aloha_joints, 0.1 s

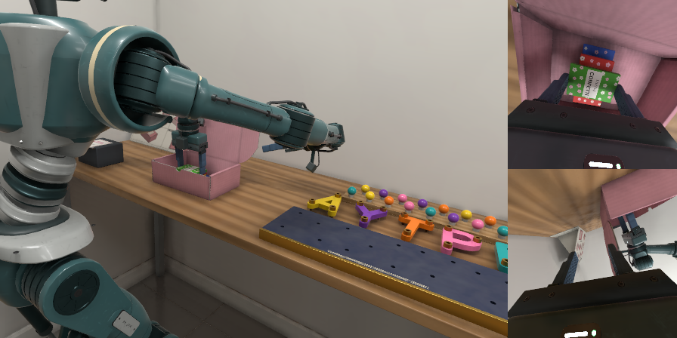R joints 70 40 -79 42 151 -85 86, 576 -229 136, -2 94 -35, -99 2 11, 56. L joints 73 14 -87 92 68 -88 77, 445 -9 53, 11 0 -99, -2 -100 0, 82. Torso joints 401. Base. Camera -376 -691 408, 83 46 -31, 50 -86 7
[1.280, 0.236, -1.525, 1.612, 1.180, -1.535, 1.352, 0.75, 1.226, 0.698, -1.372, 0.740, 2.635, -1.486, 1.497, 0.51, 0.401, 0.000, 0.000, 0.000]

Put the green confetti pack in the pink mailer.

[1.279, 0.238, -1.525, 1.611, 1.179, -1.534, 1.352, 0.63, 1.226, 0.697, -1.372, 0.738, 2.635, -1.487, 1.497, 0.51, 0.401, 0.000, 0.000, 0.000]
